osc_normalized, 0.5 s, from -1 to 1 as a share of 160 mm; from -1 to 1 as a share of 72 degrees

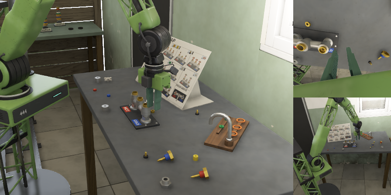R 716 34 83, 0 0 -100, 95 -32 0, 25. Base. Camera 1212 -977 616, -42 81 -40, 89 46 0

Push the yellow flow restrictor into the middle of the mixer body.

[0.622, -0.353, -0.142, 0.000, -0.003, -0.160, 0.51, 0.000, 0.000, 0.000]
